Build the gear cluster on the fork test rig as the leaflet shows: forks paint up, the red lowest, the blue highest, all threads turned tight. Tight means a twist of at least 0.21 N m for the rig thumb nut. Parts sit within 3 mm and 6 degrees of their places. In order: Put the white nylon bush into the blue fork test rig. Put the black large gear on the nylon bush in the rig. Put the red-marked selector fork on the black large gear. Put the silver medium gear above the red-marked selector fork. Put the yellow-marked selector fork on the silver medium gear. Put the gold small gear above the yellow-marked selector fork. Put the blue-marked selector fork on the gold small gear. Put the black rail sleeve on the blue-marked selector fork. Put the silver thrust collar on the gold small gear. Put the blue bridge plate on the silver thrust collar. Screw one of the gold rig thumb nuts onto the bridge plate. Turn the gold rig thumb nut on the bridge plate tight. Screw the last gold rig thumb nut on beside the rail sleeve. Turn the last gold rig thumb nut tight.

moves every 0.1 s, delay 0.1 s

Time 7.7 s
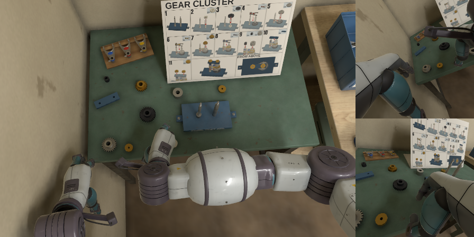C571 R478742309470594517549500587022t524529633i525588635m508555593e595693278 L438717273500600500526500403119t521513652i530370654m506370654e455725154

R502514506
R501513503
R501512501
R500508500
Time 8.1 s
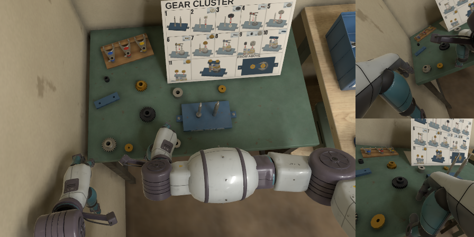C571 R478748311470594517549500587022t524529633i525588635m508555593e596694276 L438717273500600500526500403119t521513652i530370654m506370654e455725154

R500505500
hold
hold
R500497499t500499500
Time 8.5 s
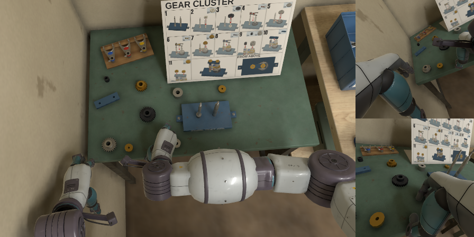C571 R478750312470594517549500587022t524529633i525588635m508555593e596695276 L438717273500600500526500403119t521513652i530370654m506370654e455725154

R500491499
R500483500
R500479500e500491507
R500479499e499490507
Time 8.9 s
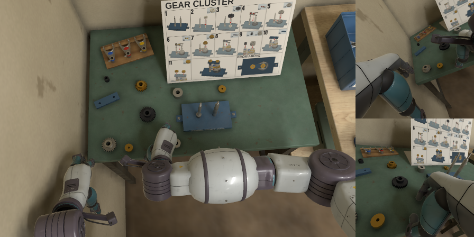C571 R478747311470594517549500587023t524528633i525589635m508555593e596695276 L438717273500600500526500403119t521513652i530370654m506370654e455725154

R498480498e497492506
R495486492
R492493487
R492497487
